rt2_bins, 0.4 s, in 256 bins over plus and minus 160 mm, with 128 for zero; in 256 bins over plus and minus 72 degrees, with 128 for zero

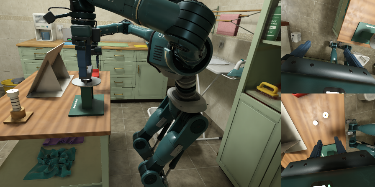R 460 -272 164, -1 0 -100, -100 -3 1, 41. L 422 318 320, 1 0 -100, 0 -100 0, 110. Base. Camera 343 859 469, -16 -90 -40, -99 15 6

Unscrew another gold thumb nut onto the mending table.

0 131 191 165 128 128 128 161 128 128 128 128 128 128 0 128 128 128
